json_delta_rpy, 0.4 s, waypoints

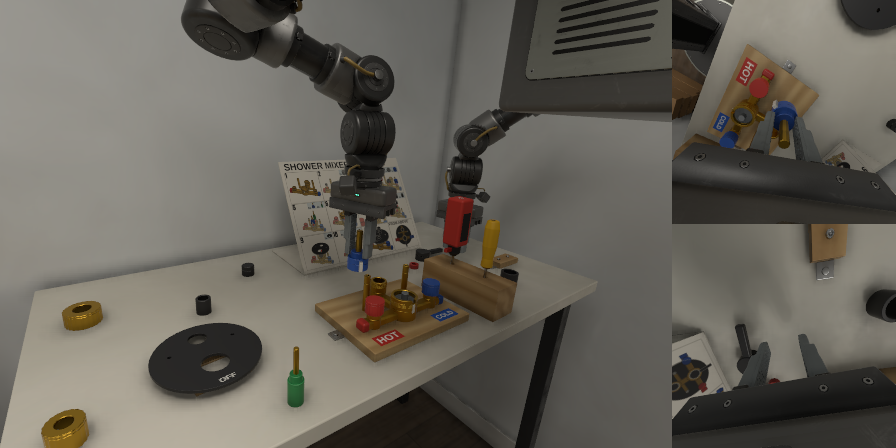R 567 -227 57, 0 0 -100, -97 -26 0, 40. L 402 171 153, 1 1 -100, 86 51 1, 27. Base. Camera -144 478 386, 87 -41 -29, -42 -91 4

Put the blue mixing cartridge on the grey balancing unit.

{"right": {"position": {"x": -0.2, "y": 0.1, "z": -0.5}, "rotation": {"roll": -0.1, "pitch": -0.1, "yaw": 0.4}}, "left": {"position": {"x": -35.5, "y": -77.3, "z": -15.0}, "rotation": {"roll": -0.1, "pitch": 0.3, "yaw": 21.5}, "grip": 0.19}, "base": {"forward": -0.3, "left": 0.0, "turn_left": 0.0}}
